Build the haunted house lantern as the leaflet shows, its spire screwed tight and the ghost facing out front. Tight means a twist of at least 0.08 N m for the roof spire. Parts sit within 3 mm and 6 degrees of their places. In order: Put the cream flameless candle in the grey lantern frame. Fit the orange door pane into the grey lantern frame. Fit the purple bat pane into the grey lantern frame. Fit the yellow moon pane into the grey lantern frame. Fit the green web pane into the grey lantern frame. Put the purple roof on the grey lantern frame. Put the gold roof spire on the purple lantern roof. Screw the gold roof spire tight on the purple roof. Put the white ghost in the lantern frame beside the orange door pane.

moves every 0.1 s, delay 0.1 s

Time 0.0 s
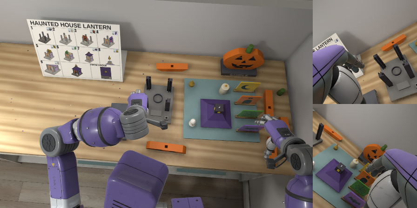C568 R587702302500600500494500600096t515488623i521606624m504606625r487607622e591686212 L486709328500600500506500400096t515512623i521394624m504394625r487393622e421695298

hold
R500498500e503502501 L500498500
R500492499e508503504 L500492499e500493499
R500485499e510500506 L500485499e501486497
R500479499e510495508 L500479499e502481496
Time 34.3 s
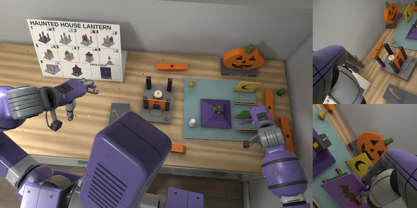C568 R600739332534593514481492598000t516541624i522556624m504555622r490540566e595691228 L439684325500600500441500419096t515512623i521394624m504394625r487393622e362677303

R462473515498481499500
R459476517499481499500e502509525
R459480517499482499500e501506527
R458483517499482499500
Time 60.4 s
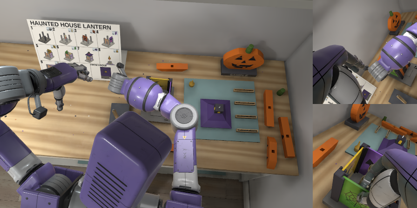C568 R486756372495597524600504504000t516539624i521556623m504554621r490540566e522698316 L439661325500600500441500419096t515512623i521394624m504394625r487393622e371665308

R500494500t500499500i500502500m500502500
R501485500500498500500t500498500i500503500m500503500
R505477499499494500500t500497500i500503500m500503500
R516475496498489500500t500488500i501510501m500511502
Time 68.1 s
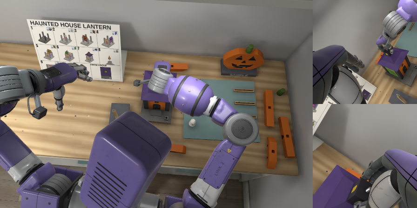C568 R500729371500600502510498600031t515524624i524569625m506569625r490543556e560677302 L439661325500600500441500419096t515512623i521394624m504394625r487393622e371665308

hold
hold
R500503500500500501500
R500506500499501502500
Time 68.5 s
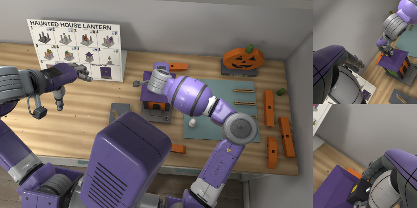C568 R500730371500600502510498600031t515524624i524569625m506569625r490543556e560677302 L439661325500600500441500419096t515512623i521394624m504394625r487393622e371665308

R500508500
R500507500
R500507500
R500506500
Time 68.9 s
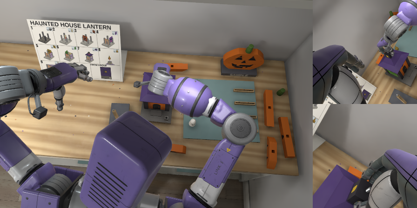C568 R500733371498600501511499599031t515524624i524569625m506569625r490543556e560679302 L439661325500600500441500419096t515512623i521394624m504394625r487393622e371665308

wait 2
Rt501516496i499492498m500493498
Rt500505499i500497499m500497499
R500498500t500499500i500501500m500501500
R500495500t500499500i500501500m500501500
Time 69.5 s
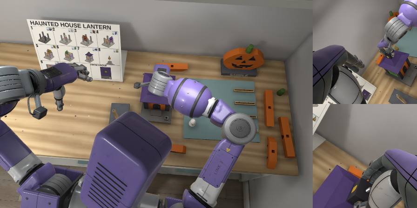C568 R500735371499600501511499599032t515523624i524570625m507570625r490543556e560680302 L439661325500600500441500419096t515512623i521394624m504394625r487393622e371665308

R501485500500499500500t500499500i500502500m500502500
R504478502500498500500t500498500i500502500m500502500e501487496
R518484509500497500500t500495500i500506500m500505500r500499502
R532495516500495500500r500499505
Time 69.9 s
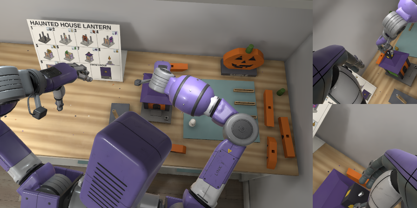C568 R501728372499600501508499600037t515520624i524572625m507573625r490543556e560677302 L439661325500600500441500419096t515512623i521394624m504394625r487393622e371665308

R540511519500494500500t500497500m500503500r500498506
R540521519500493500500r500499506
R538529518500493499500r500499505
R536532517500494499500e508517496
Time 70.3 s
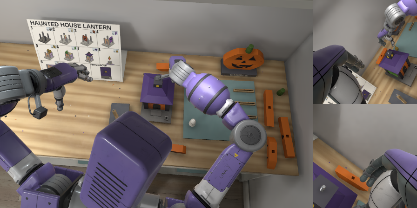C568 R518734380499600500499500600045t515516624i524577625m507576625r490540563e567681298 L439661325500600500441500419096t515512623i521394624m504394625r487393622e371665308

R534534516500494500500r500500502e506518497
R533535516500494500500e503520499
R532539516500493500500e500523501
R529540514501493500500e498524502
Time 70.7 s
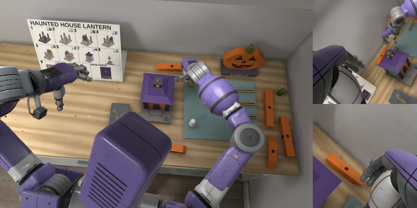C568 R532748387499600499490500599046t515516624i524577625m507576625r490540566e569689297 L439661325500600500441500419096t515512623i521394624m504394625r487393622e371665308

R524540511501494499500
R518536509500495499500
R511530506500496500500
R506522503501497500500
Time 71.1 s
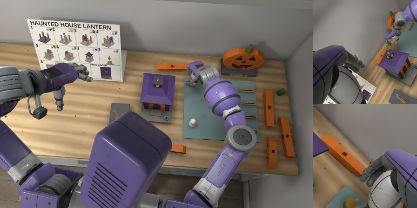C568 R541765392500600499481501598046t515516624i524577625m507576625r490540566e567700298 L439661325500600500441500419096t515512623i521394624m504394625r487393622e371665308

R503512501
R500504500
hold
hold
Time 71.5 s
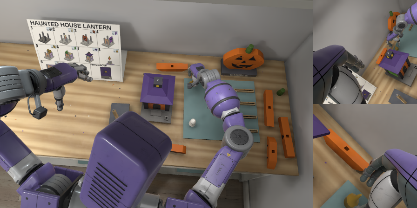C568 R542769392500600500479500598046t515516624i524577625m507576625r490540566e566704299 L439661325500600500441500419096t515512623i521394624m504394625r487393622e371665308

R500508500t500503500i499497500m500498500
R500516500t500505500
R500519500t500502500i500498500
R500517500t500506499i500497499m500497499
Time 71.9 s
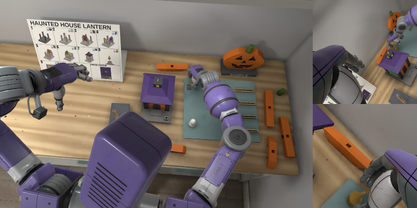C568 R542774392500600500479500598040t515519624i523575625m507575625r490540566e565706299 L439661325500600500441500419096t515512623i521394624m504394625r487393622e371665308

R500516500t500499500i501500500m499500500
R500516500t500499500i500501500m500501500
R500509500
hold
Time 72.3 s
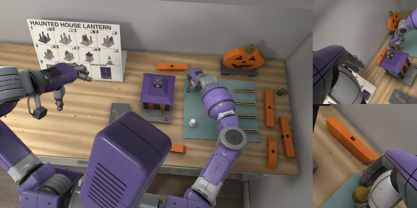C568 R542780392500600500479500598039t515520624i524574625m506574625r490540566e563710299 L439661325500600500441500419096t515512623i521394624m504394625r487393622e371665308

hold
Rt500502500i500498500m500498500
Rt500508500i500492500m500492500
Rt500502500i500497500m500498500
Rt500506499i500498500m500498499r500500499
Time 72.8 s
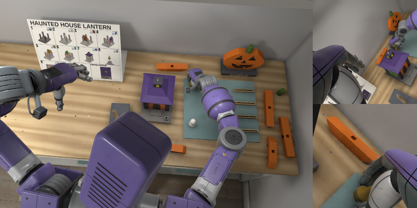C568 R542780392500600500479500598031t515524624i524570625m507570625r490540566e563710299 L439661325500600500441500419096t515512623i521394624m504394625r487393622e371665308

Rt500500501i500499500m500498500r500500501
Rt500503500i500496500m500496500r500500501
Rt500503500i500496500
Rt500504500i500496500m500496500
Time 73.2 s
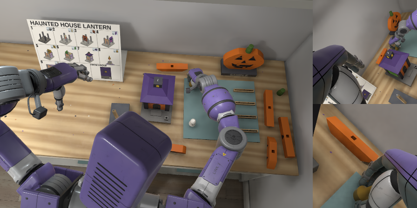C568 R542780392500600500479500598026t515526624i524567625m507567625r490540567e563710299 L439661325500600500441500419096t515512623i521394624m504394625r487393622e371665308

Rt500505499i500499500m500498500r500500499
Rt501512497i499495499m499495499r500500497
Rt502519494i499492498m499492497
Rt502518494i499491497m499491496r500500497
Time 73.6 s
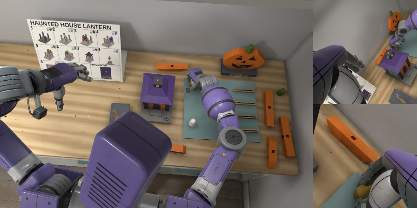C568 R542780392500600500479500598021t515530624i524565625m506566625r490540565e563710299 L439661325500600500441500419096t515512623i521394624m504394625r487393622e371665308

R500499500t501518494i499490497m500489496r500500497
R500492500i498490497r500500497e502492501
R500483500r500500497
R500479500t501518494r500500497
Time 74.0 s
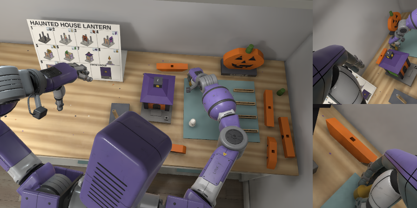C568 R542778392500600500479500598019t516531624i524564625m506565625r490540561e563709299 L439661325500600500441500419096t515512623i521394624m504394625r487393622e371665308

R500482500
R500489500r500501497
R500496500
hold
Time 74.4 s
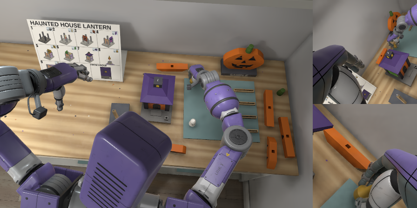C568 R542772392500600500479500598019t516531624i523564625m506565625r490541557e565705299 L439661325500600500441500419096t515512623i521394624m504394625r487393622e371664308

Rr500501499
R500499500500499500500
R499491500500495500500
R498481499500491500500
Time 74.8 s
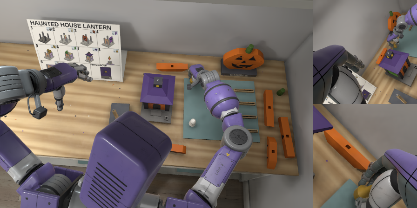C568 R542771392500600500478500597019t516531624i523564625m506565625r490542556e565705299 L439661325500600500441500419096t515512623i521394624m504394625r487393622e371665308

R496471498500486500500
R493465496500483500500
R490462495500481500500
R486463493499481500500e500485501
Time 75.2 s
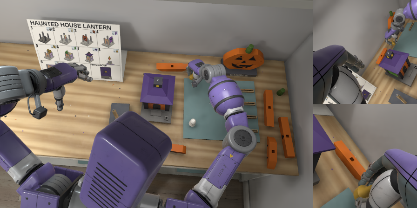C568 R540758391500600501457499590019t516531624i523564625m506565625r490542556e567701298 L439661325500600500441500419096t515512623i521394624m504394625r487393622e371665308

R483465492499481501500e498485503
R481467491499482501500
R479469490500482500500t500518494r500501500
R477470489500481500500
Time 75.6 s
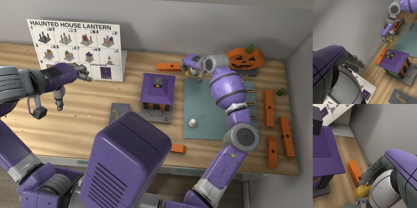C568 R532743387500600500434500575019t516531624i523564625m506565625r490542556e566696299 L439661325500600500441500419096t515512623i521394624m504394625r487393622e371665308

R475472488499481501500
R473473488499481501500
R472475487499481500500
R471477486499482500500
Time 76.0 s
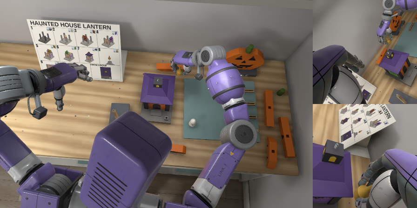C568 R522731382499600500415499553019t515531624i523564625m506565625r490543556e563692301 L439661325500600500441500419096t515512623i521394624m504394625r487393622e371665308

R469479485500481501500e489489507
R468482484500481501500
R469487485499482500500
R469492485499483500500
